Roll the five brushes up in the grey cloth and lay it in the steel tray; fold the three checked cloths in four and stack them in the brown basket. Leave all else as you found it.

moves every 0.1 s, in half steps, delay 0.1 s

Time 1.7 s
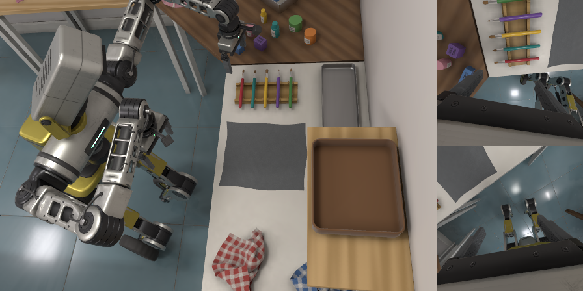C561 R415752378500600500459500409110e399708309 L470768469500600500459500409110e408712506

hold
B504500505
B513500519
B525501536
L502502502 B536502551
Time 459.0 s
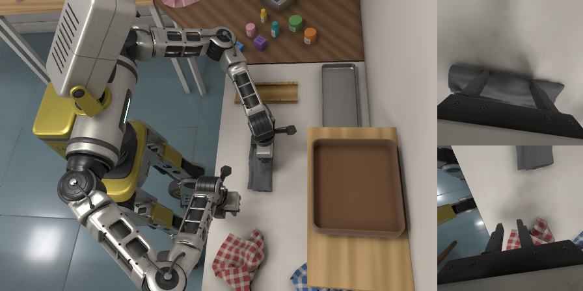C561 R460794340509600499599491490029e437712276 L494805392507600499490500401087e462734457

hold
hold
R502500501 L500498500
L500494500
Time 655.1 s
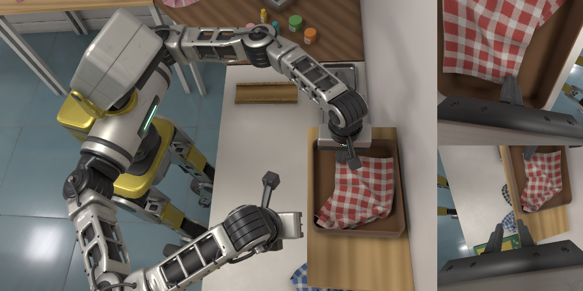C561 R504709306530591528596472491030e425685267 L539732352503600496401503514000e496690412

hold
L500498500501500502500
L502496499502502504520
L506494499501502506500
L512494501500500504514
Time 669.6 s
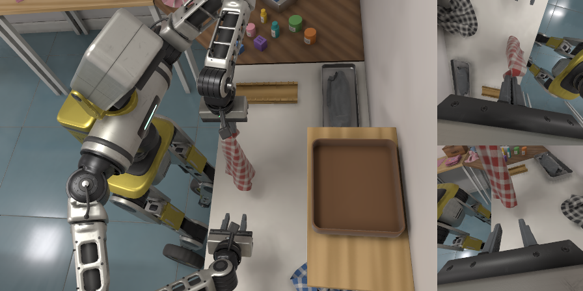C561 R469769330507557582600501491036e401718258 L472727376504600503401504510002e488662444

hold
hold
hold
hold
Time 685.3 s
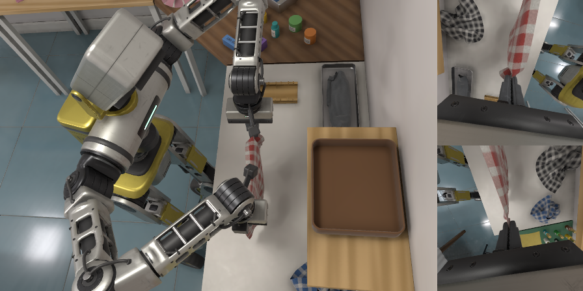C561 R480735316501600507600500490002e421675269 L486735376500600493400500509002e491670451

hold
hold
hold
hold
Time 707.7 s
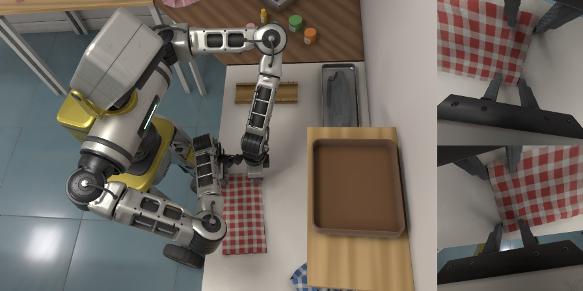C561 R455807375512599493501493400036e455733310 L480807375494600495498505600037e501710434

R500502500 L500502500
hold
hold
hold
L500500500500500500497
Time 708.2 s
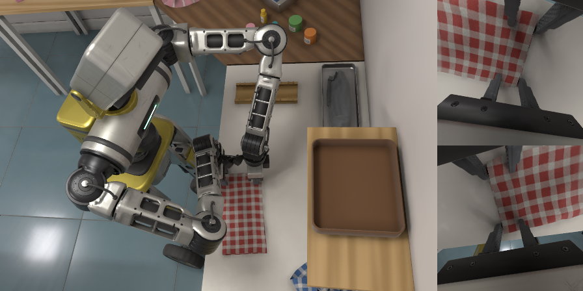C561 R455807375512599494501493400036e455734309 L480807375494600495498505600037e501710434

R500502500 L500502500500500500496
L500504500
R500502500 L498504501500500500503
L497504499
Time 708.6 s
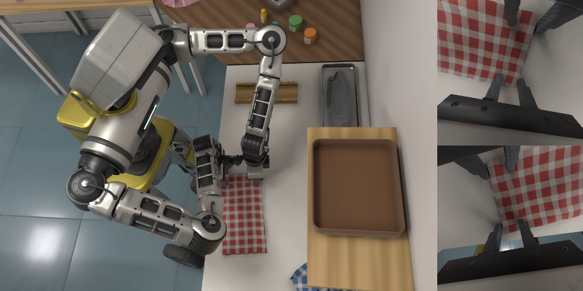C561 R455807375512599494501493400036e455734309 L480808375494600495498505600034e501711434

R500502500 L500504500
R502502499500500500497 L499504498498500501497
R502502499 L499506498498500501497
R501502497497500499496 L498506496498500501492
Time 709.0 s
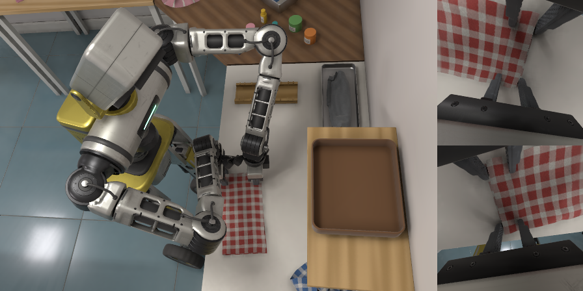C561 R455808375512599494501493400033e455734309 L480808375494600494499506600033e501711434

R500502496 L500504496
R500502496498500501497 L500504496496500502497
R502502495498500501500 L499504494
R502502495497500499497 L499504494498500501497
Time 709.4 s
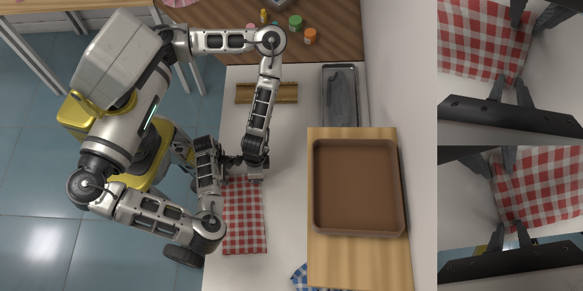C561 R455808375512599492501492400026e455734310 L480808374493600493498507600026e501711434

R501502493 L499506494497500499500
R501502493498500501497 L500506496497500499497
R501504493 L500504496
R502504495497500499496 L500504496496500502497
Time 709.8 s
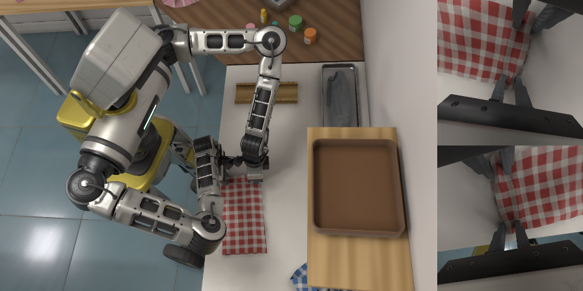C561 R455808374512599492501491400020e455734309 L480808373494600493498507600020e501711433

R501502493 L500504496
R501502493496500500497 L500506496498500501497
R501504493 L501506493
R502504495497500499496 L502504495497500499496
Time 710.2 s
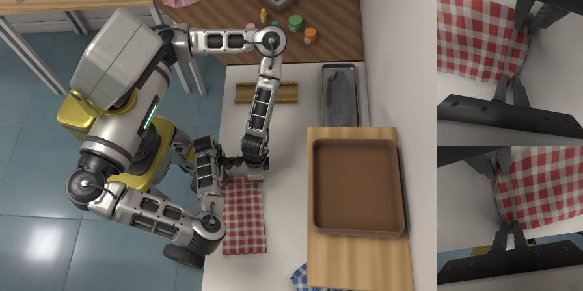C561 R455808373513599490501490401014e455734309 L480808373493599491498509600015e501712434

L500504496
R501504493498500501497 L500506496498500501497
R501502493
R499502494497500499494 L502504495498500501495
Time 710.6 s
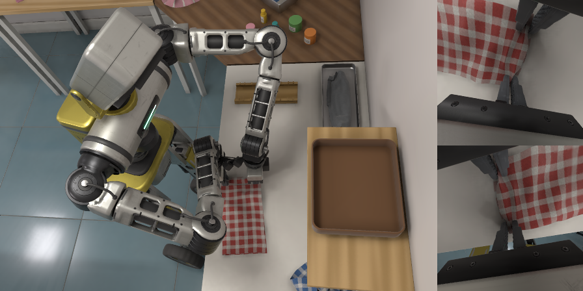C561 R455808372513599489501489401011e455733309 L480808372494599490498510600006e501712433

R499504494496500500495 L502506495496500500500
L500506496
R500502496498500501495 L500504496
R500502496498500501495
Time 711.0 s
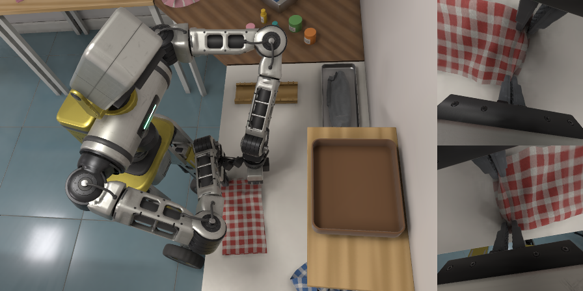C561 R455808371513598487501487401009e455733309 L480808371494599488498512599003e501712434

hold
R499504498
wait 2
R499502498
R499498498501500502500 L502500499
R499492498503500501500 L501494497
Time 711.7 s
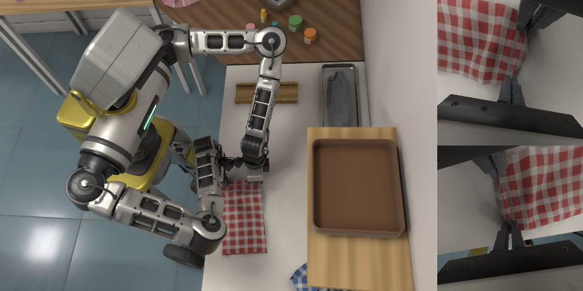C561 R455808371513598487501487401008e455733309 L480808371494599488498512599003e501712434

R499486498504500500500 L501488497503500501500
R499480498504500500500 L499480498504500500500
R501476497504500500500 L499476498504502500500
R502474499506500499500 L499474498504502500500
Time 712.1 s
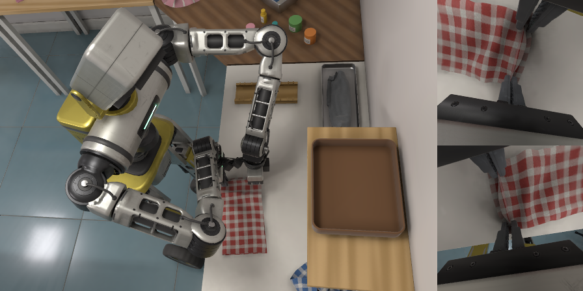C561 R455805370512599489501489401008e455732307 L480805370493599490498510599003e501710433

R501476497507500501500 L499474498504500500500
R499476498505500502500 L499476498505500502500
R499476498504500500500 L501476497
R501480497504500500500 L502480499503500501500
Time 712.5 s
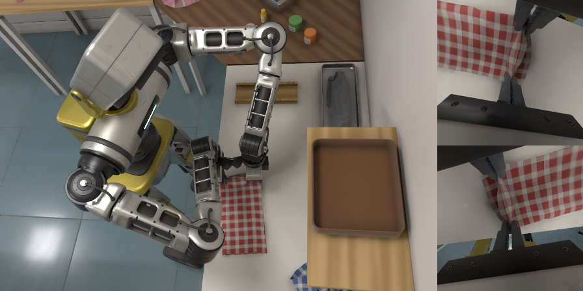C561 R455799370512599494502494400008e454729303 L480800370493600494499506600003e501707432

R501484497504500500500 L500484500504500500500
R500490500503500501500 L500488500
R500494500
L500498500
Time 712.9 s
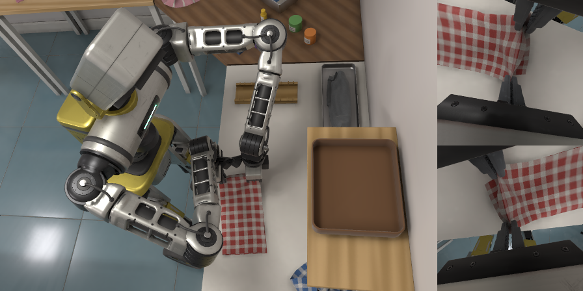C561 R455796370512599497502496400008e454727301 L480796370493600496499504600003e501705432

hold
R500500500
hold
L502500499
R501496497502500499500 L501496497500498500500
R502492495 L501492497501498502500
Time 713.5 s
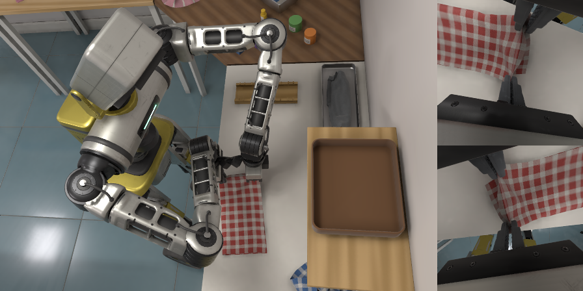C561 R455795370512599496502496400008e454727301 L480796370493600496499504600003e501704432

R502484490 L501486493502496504500
R502478487 L502482490500494504500
R504470482503500501500 L502476487501492506500
R504466478 L504470486501488506500
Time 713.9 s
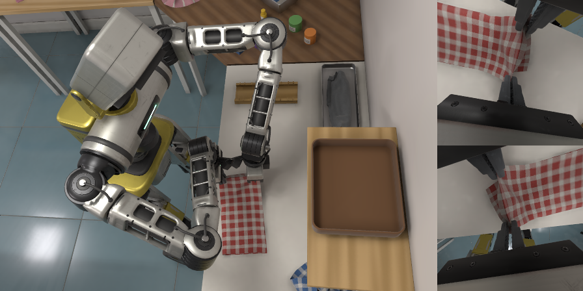C561 R455792368512599497502497400008e453725298 L480793368491599496496504600003e501703432

R505462475e494468472 L502466483502488508500
R505462475502500499500e492466472 L502466483502488508500e500484496
R506460477 L502466483502488508500e499486494
R505460475503498501500 L502466483500488509500e499488498
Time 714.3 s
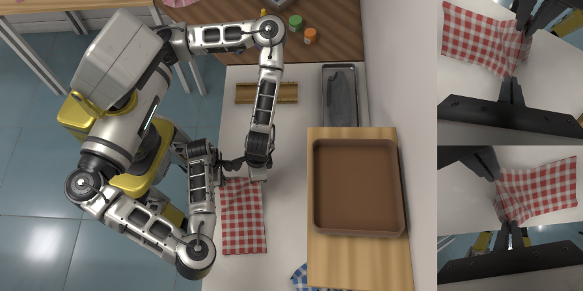C561 R456784362513599499502499400008e452719292 L481786365486599496487502599003e501701431

R505462475 L502468483500488509500
R505464475 L502470483498486510500
R507464474 L501472481497486511500
R507466471501500502500 L501474484497484511500
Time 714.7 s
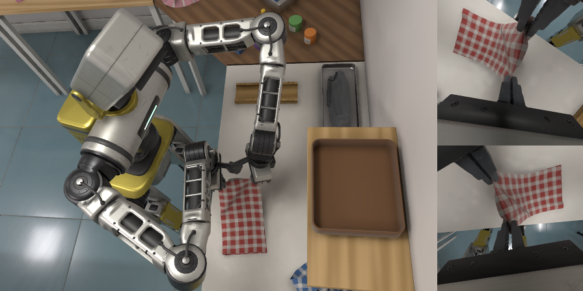C561 R458774356512599500503500400008e447712284 L481778360478597494476501597002e501699431

R509466470 L501478484497484511500
R509466470 L500478482495484512500
R507468471 L500478482493482513500
R508468473499500503500 L500478482493482513500
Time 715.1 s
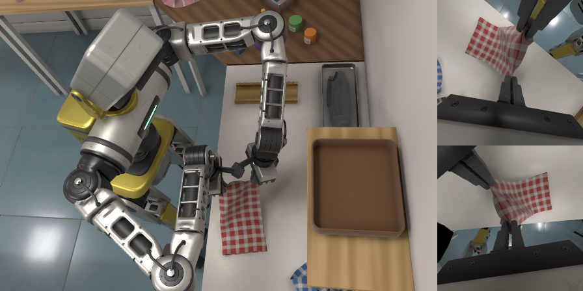C561 R459768350512599501503501400008e443708279 L481773357472595489466501594002e501699432

R509468470 L500478482495482512500
R511468469 L500478482495482512500
R509468470 L500478482493482513500e500500509
R508468473501502502500 L500478482493484513500e500500509
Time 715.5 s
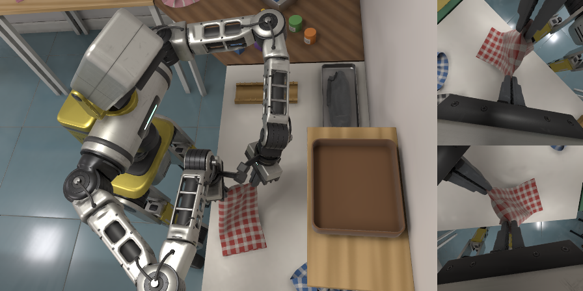C561 R461761344510599501503500400008e438704274 L481768353466592480454502589002e501700434

R508468473 L501478484495484512500e500502504
R508470473 L501480484495484512500e500502504
R508474476 L501482486494486510500
R506480481 L501486488495488507500
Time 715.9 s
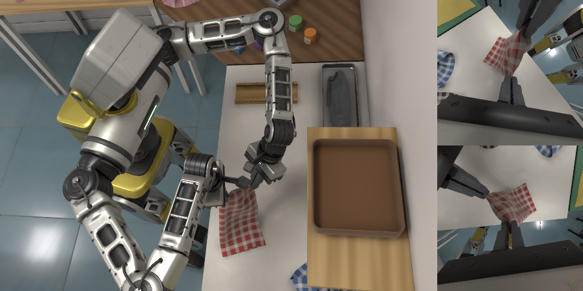C561 R463753337510600501502501400008e432699269 L481763349460587471442501581002e501700436

R504486486499500503500 L501492493498492505500
R503490492 L500494496499496503500
L499498498499498503500
hold
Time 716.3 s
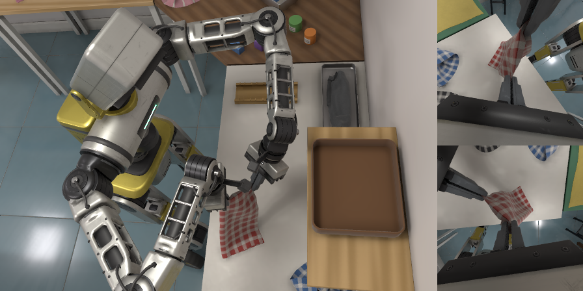C561 R464750335508600501502501400008e431698268 L481761348459585467438500578002e501700436

L500500500
hold
R500500500
hold
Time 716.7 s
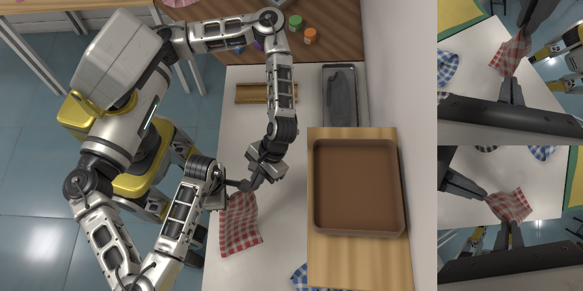C561 R464750335509600501502500400008e431698268 L481761348458585467438500578002e501701437

hold
R500498500500502500500 L499500498500498500500
R502498499500506500500 L499500498498496501500
R502494499500510500500 L501498497496494502500
R502492499500514500500 L500496496495490503500
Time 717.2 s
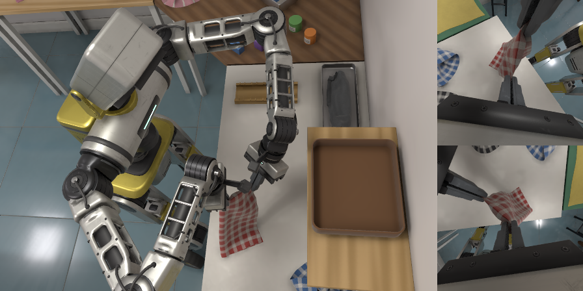C561 R464750335508600500499500400008e431698268 L481761347458584465436500577002e501701437

R502490499500520500500 L497496495494488506500
R500488500501524502500 L499496494492486506500
R502486499501526502500 L499494494490484507500
R502486499501526502500 L499494494490482507500
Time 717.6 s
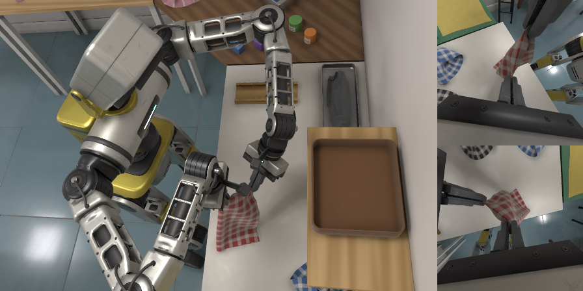C561 R464747334508600499481501402008e431696269 L481760346459580456428502570002e501702441

R502486499501526502500 L501494493492482506500
R501486497501526502500 L499494494492484506500
R501486497500526500500 L499494494490484507500e497500515
R502486499500526500500e499482503 L499494494490484507500
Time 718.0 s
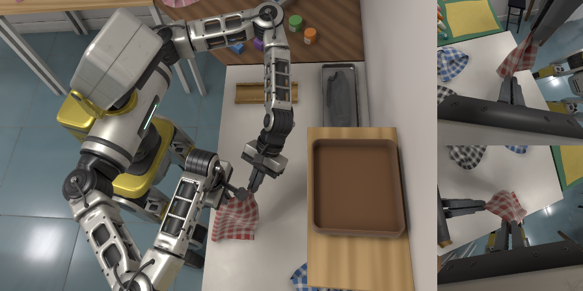C561 R465744334506600499464501407008e432695269 L481759345461575447421502561002e501703444

R502486499501526502500 L501492493492484506500
R504486498501528502500 L501494493492484506500
R501488497501528502500 L499496494492484506500
R501488497501526502500 L500498496492484506500
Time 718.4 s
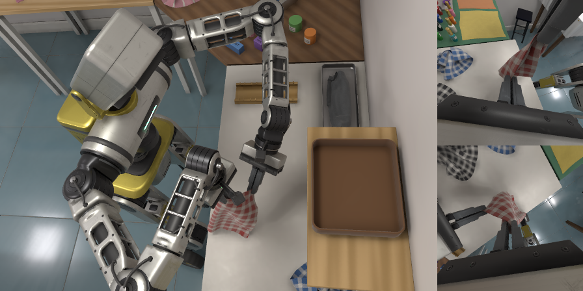C561 R465741334505600498446501416008e432692270 L481757343464570438414501551002e500703447

R502490499501526502500 L502498495491484505500
R502490499501526502500 L499498494490486503500
R501490497500526500500 L499498494490486503500
R501490497500526500500 L500498496492486502500
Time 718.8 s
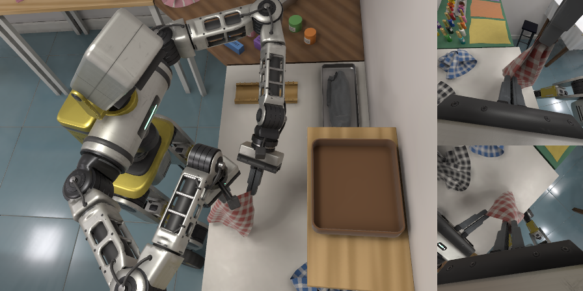C561 R466739333504600498428501430008e432690270 L480757341470563428408501540002e500704451

R499492498501528502500 L502498495492486502500
R499492498501528502500 L502500495492486502500
R501492497501526502500 L500502496492488502500
R501490497501526502500 L502502495492488502500
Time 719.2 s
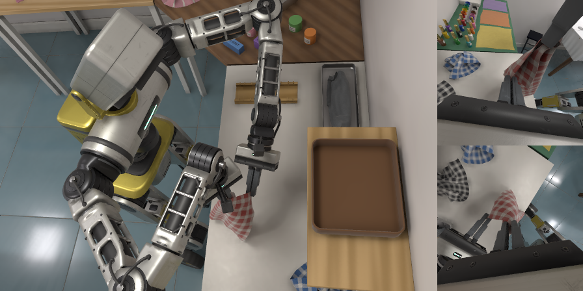C561 R466738333503600498417501444008e432690270 L480756340475558422405502532002e499703451

R500490496501526502500 L502502495492486502500
R500490496500526500500 L500502496493486504500
R500490496500526500500 L497502499493488504500e499498498
R501490497501526502500 L499502498495488503500e499532512
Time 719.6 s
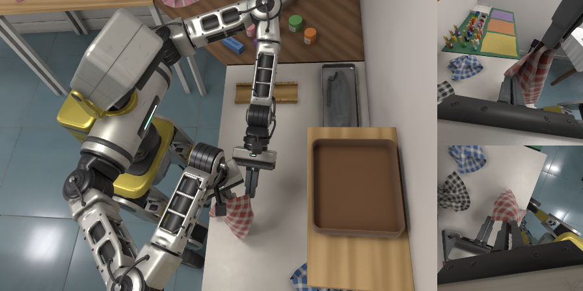C561 R466736333502600499408501461008e431689270 L479755339481552417403502523002e499697450

R501490497501526502500 L503502496493488504500
R500490496501526502500 L505502497492486502500
R498492496500522500500 L506504499494486501500
R499492498500518500500 L509504500496488500500
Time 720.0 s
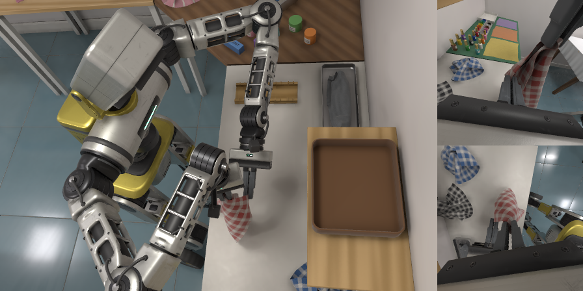C561 R466735333501600500402501480008e431688270 L479755337487546412401501515002e499708454

R498492496498512501500 L509506500498492501500
R500494496498508501500 L507508501500492500500
hold
R498494496498502501500
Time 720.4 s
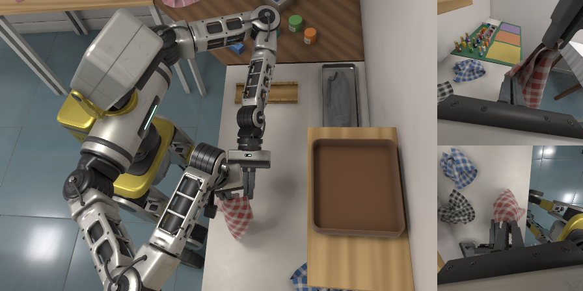C561 R467734333501600501401501488007e430687270 L479754337491543410401501510002e497718456

hold
hold
hold
hold
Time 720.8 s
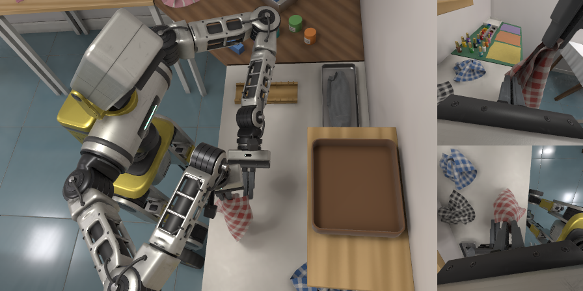C561 R467734332500600501401500488007e430687270 L479754337491542410401501510002e497718456

hold
hold
hold
hold
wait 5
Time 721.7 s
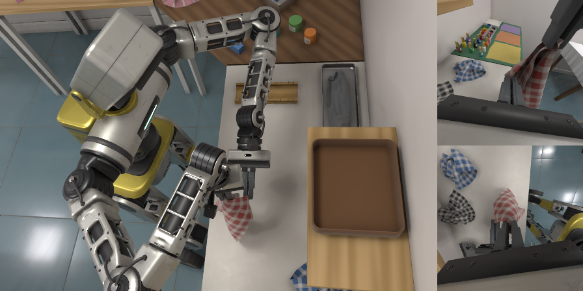C561 R467734332500600501401500488007e430687270 L479754337491542410401501510002e497718456

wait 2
L506508503
hold
L505506502504498500500
L504504500
L504504498504498500500
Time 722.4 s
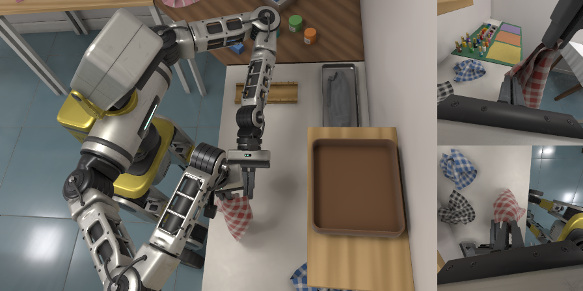C561 R467734332500600501401500488007e430687270 L479754337491543410401500510002e497718456

L504502498
L504502498
R499498498500500500500 L502500499504498500500
L502502499
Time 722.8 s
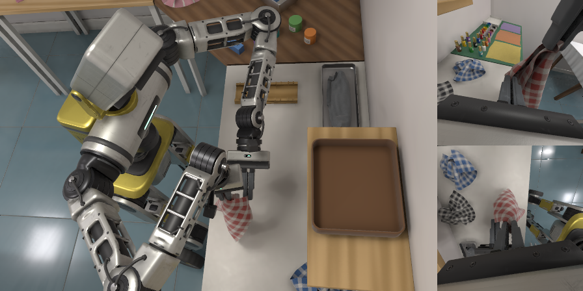C561 R466734332500600500401500488007e430687270 L478754336491544411400500510002e497717455

L502502499
hold
hold
hold
hold
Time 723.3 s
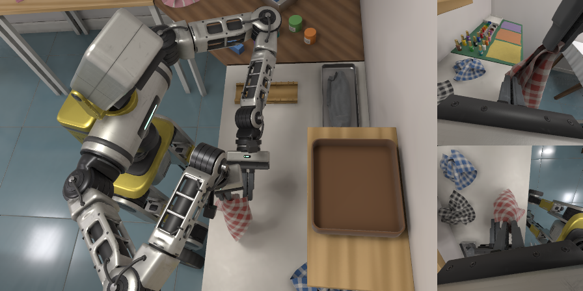C561 R466734332500600501401500488007e430687270 L478753336491545411400500509002e498717454

hold
L502502499500498500516
hold
hold
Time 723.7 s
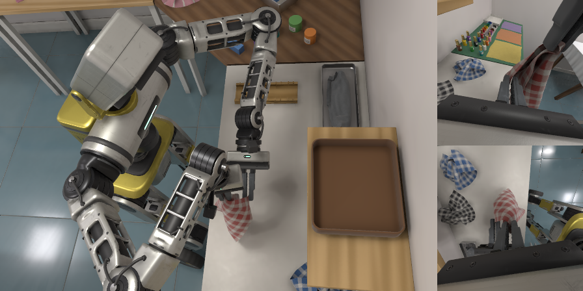C561 R466734332500600500401500488008e430687270 L479754336492545411400500509018e497717454

hold
L498498501
hold
hold
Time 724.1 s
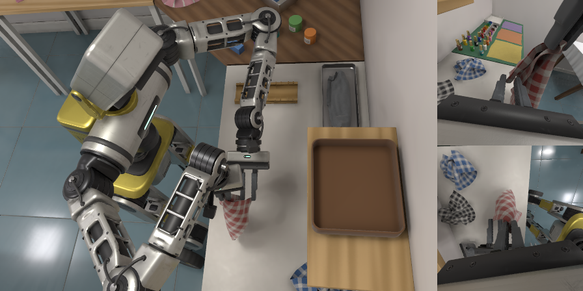C561 R466734332500600500401500488008e430687270 L479754336492545411400500509018e497717455

hold
hold
hold
hold
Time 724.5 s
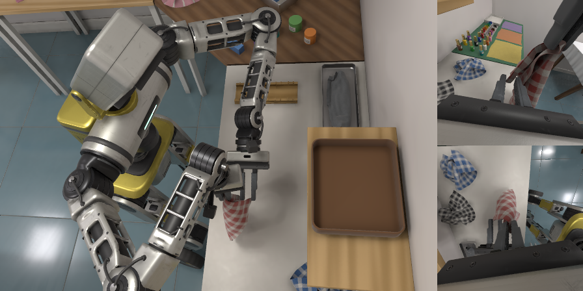C561 R466734332500600500401500488008e430687270 L479754336492545411400500509018e497717455

hold
hold
hold
hold
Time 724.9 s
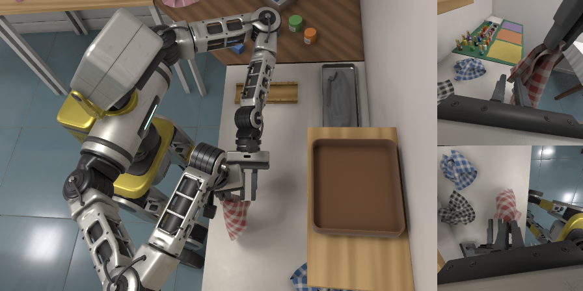C561 R466734332500600500401500488008e430687270 L478754336492545411400500509018e497717455

hold
hold
hold
hold
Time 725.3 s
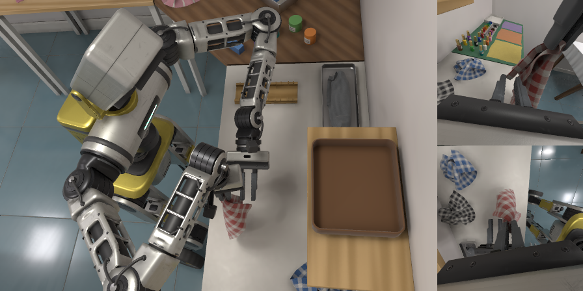C561 R466734332500600500401500488008e430687270 L478754336492545411400500509018e497717455

hold
hold
hold
L501500502
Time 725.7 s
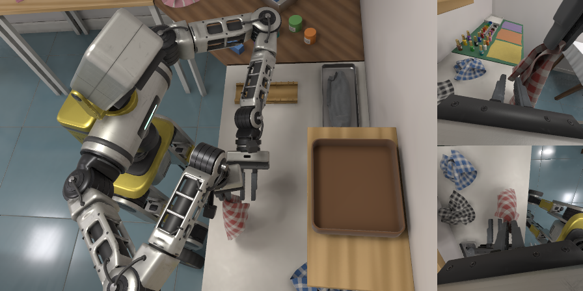C561 R466734332500600500401500488008e430687270 L478754336492545411400500509018e497717455

L500498504
L500496509
L502496512500502500500
L502496517
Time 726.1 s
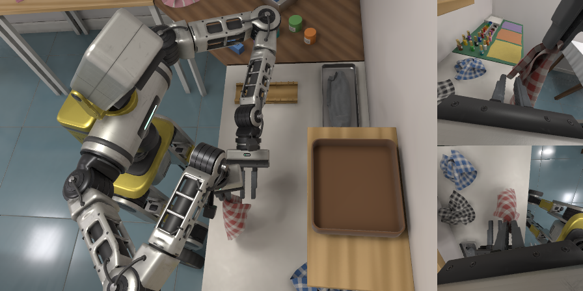C561 R466734332500600500401500488008e430687270 L479753338492545411400500509018e497716456

L502496521
L501496524497500499500
L498496526497500499511
L499498528
